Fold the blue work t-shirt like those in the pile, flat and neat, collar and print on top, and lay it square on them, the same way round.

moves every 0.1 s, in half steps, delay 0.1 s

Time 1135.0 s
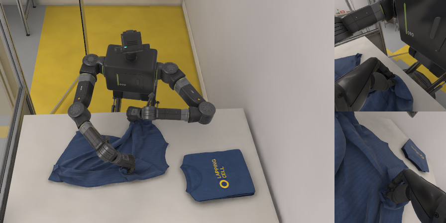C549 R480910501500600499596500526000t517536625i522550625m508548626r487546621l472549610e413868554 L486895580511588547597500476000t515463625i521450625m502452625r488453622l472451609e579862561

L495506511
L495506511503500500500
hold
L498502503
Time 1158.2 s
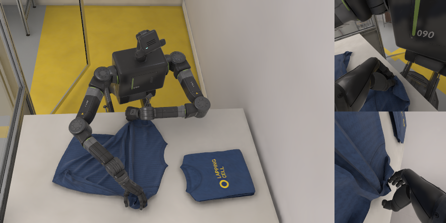C549 R492908447498579438600500497055t515512624i521582625m504582626r487582622l472584610e417873533 L484906590512587547597500476000t515463625i521450625m502452625r488453622l472451609e575870579

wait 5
R502498501
R502498497
R505498494
R504496491497502500500
R505496489
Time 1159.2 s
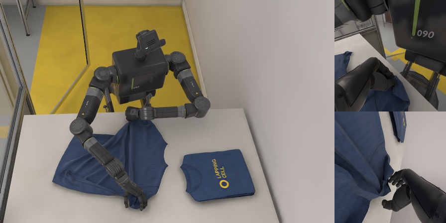C549 R492908446498579438600500497055t515512624i521582625m504582626r487582622l472584610e419873533 L484906590512587547597500476000t515463625i521450625m502452625r488453622l472451609e575870579

R505498486497502500500
R505498484497502500500
R507498480496502499500
R508498479494502501500
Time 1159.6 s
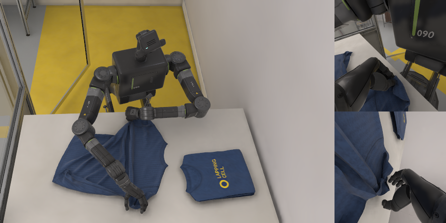C549 R493908442497577437600500495055t515512624i521582625m504582626r487582622l472584610e422873532 L484906590512587547597500476000t515463625i521450625m502452625r488453622l472451609e575870579

R508498476494502501500
R509498474494502501500
R509498474496502499500
R509496474496502499500
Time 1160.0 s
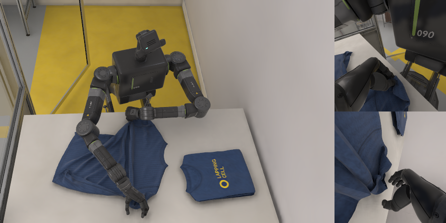C549 R494909437496575434600500494055t515512624i521582625m504582626r487582622l472584610e427873531 L484906590512587547597500476000t515463625i521450625m502452625r488453622l472451609e575870579

R507496473494504501500
R508494471492504501500
R509496470492504501500
R508494471493504500500
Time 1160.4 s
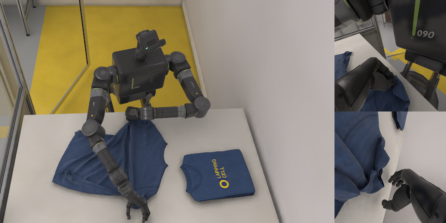C549 R496908430494573432600500492055t515512624i521582625m504582626r487582622l472584610e435872530 L484906590512587547597500476000t515463625i521450625m502452625r488453622l472451609e575870579

R508492476494502501500
R503490485494502501500
R503488492
R500482497
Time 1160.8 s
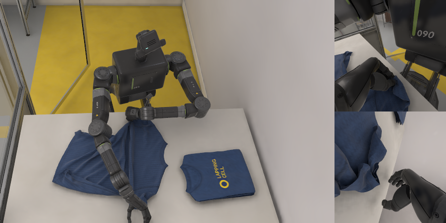C549 R497908425493570429600500490055t515512624i521582625m504582626r487582622l472584610e443870530 L484906590512587547597500476000t515463625i521450625m502452625r488453622l472451609e575870579

R503476500
R502474501
R502474504
R500474503
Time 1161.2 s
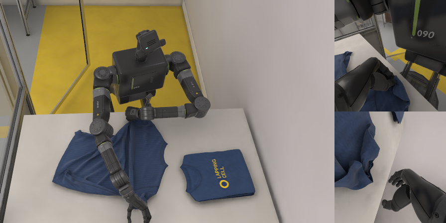C549 R497904424493570429600500490055t515512624i521582625m504582626r487582622l472584610e445867530 L484906590512587547597500476000t515463625i521450625m502452625r488453622l472451609e575870579

R500476503
R502482504
R501486506
hold
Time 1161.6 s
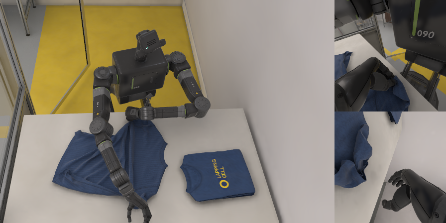C549 R497900424493570429600500490055t515512624i521582625m504582626r487582622l472584610e445866529 L484906590512587547597500476000t515463625i521450625m502452625r488453622l472451609e575870579

hold
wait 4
R500496507
hold
hold
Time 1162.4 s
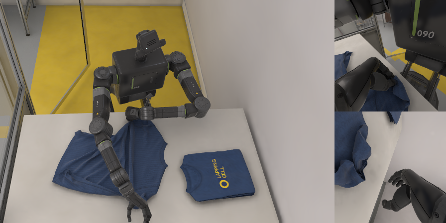C549 R497900424493570429600500490055t515512624i521582625m504582626r487582622l472584610e444865529 L484906590512587547597500476000t515463625i521450625m502452625r488453622l472451609e575870579

hold
R500492507500502500500t500503500i500497500m500496499r500497500l500499500
R499484512t500506500i500495500m500494499r500495500l500497500
R496474519503504500500i500495500r500495500l500497500
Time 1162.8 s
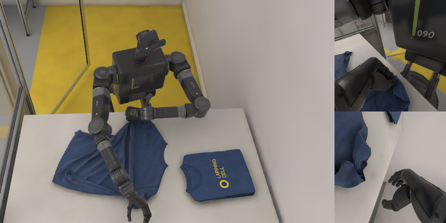C549 R497899425492570429599500489052t515513624i521580625m504580625r487581622l472584610e443866529 L484906590512587547597500476000t515463625i521450625m502452625r488453622l472451609e575870579

R495468524506506499500t500504500i500495500m500496500r500495500l500497500
R492462529506508499500t500503500i500498500m500499500l500495500e464484499
R493460534508508499500t501511498i500494499m500497499e460480501
R489458542510510497500t500501500i500499500m501500500l500498500
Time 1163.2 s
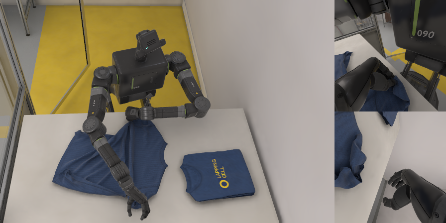C549 R495893429490572432599500485041t515519624i521575625m504575625r487575622l472578610e437864529 L484906590512587547597500476000t515463625i521450625m502452625r488453622l472451609e575870579

R488462548512512497500t500507499i500495499m500497500
R482464556515516496500t499496501i500502501m500500501
R478468561518518496500
R476472567519520494500t500495501
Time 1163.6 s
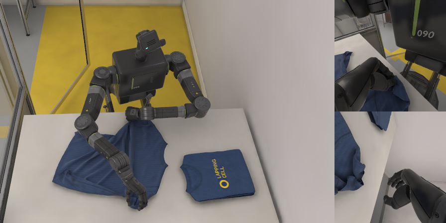C549 R492887439486578440597499476035t515523624i521573625m504574625r487575622l472577610e427861529 L484906590512587547597500476000t515463625i521450625m502452625r488453622l472451609e575870579

R475474568520520492500i500501500
R474476570521520491500
R474480570520520492500
R473484572522520494500
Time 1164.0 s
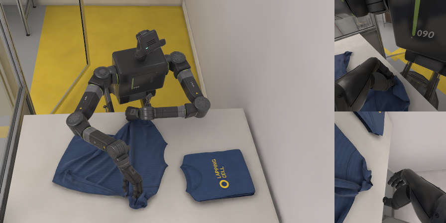C549 R487882453483586453593498463040t515519625i521574626m504574625r487575622l472577610e416860531 L484906590512587547597500476000t515463625i521450625m502452625r488453622l472451609e575870579

R473488572522520494500e458490514
R474490570519520491500
R474494570518520488500
R474496570517520487500
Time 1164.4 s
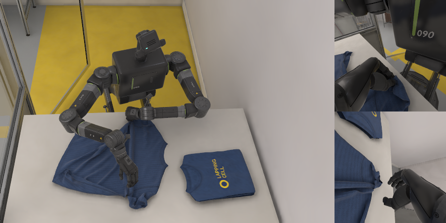C549 R481881467482593467587499450040t515519625i521574626m504574625r487575622l472577610e407858534 L484906590512587547597500476000t515463625i521450625m502452625r488453622l472451609e575871579

R471498570517522487500
R472498569517522487500
R472500569517522487500
R474498570517522487500
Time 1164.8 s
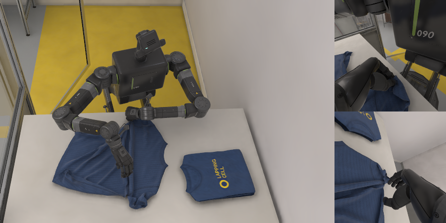C549 R475881481487597480578497438040t515519625i521574626m504574625r487575622l472577610e398859539 L484906590512587547597500476000t515463625i521450625m502452625r488453622l472451609e575870579

R474500567515520489500
R474502563513520489500e460494528
R476502557513518489500
R481502550511516491500
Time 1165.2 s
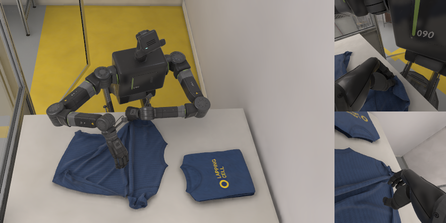C549 R470882494493599490568498427040t515519625i521574626m504574625r487575622l472577610e389859544 L484906590512587547597500476000t515463625i521450625m502452625r488453622l472451609e575871579

R484502543510512493500
R487502538509510494500
R489502532506508495500
R491502526505508496500
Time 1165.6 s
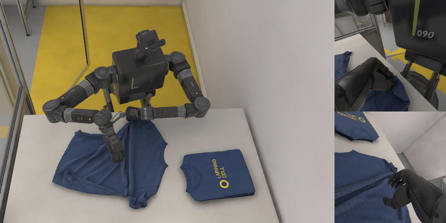C549 R467883503498600497561499421040t515519625i521574626m504574625r487575622l472577610e383859549 L484906590512587547597500476000t515463625i521450625m502452625r488453622l472451609e575871579

R493502520505506496500
hold
hold
R500496503
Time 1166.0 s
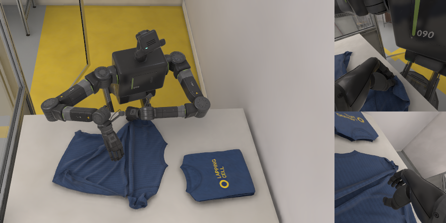C549 R466884506500600500559500419040t515519625i521574626m504574625r487575622l472577610e381859551 L484906590512587547597500476000t515463625i521450625m502452625r488453622l472451609e575871579

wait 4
R503498500
hold
R502498501
hold
